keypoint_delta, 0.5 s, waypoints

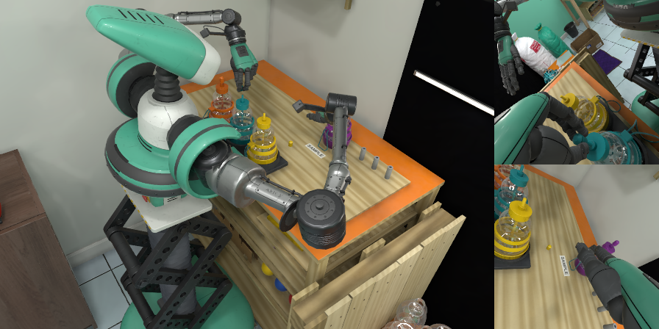R 234 751 961, 0 100 1, 8 -1 100, 30, tips 55 104 75, 27 143 97, 4 153 102, -17 145 98, -40 123 86. L -11 731 1225, 0 100 0, -42 0 91, 6, tips 16 -35 124, 24 -55 126, 6 -58 125, -10 -43 56, -22 -42 51. Base. Camera 1848, 1 66 75, 100 -2 0

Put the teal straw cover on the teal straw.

R501501500t500500500i500500500r500500500l500500500 L502507501502499493497499505t501489497i498507498m501504498r500500500l500500500 B500500500
